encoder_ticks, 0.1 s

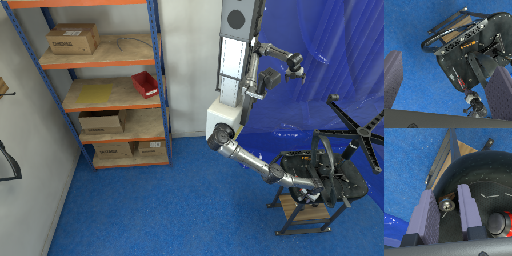R joints 66 -3 -96 30 -98 67 145, 637 -29 96, 0 0 -100, -95 32 0, 24. L joints 35 124 -4 128 115 -90 -67, 282 451 640, 25 22 -94, 97 -9 24, 94. Torso joints 371. Base. Camera 385 -1086 1585, -37 60 -72, 86 51 -1
2803,2011,950,2394,930,2813,3698,24,2443,3464,1997,3502,3357,1024,1291,94,371,0,0,2048

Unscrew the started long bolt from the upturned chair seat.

2809,2008,922,2391,958,2805,3858,13,2444,3464,1995,3504,3356,1024,1291,94,372,0,0,2048
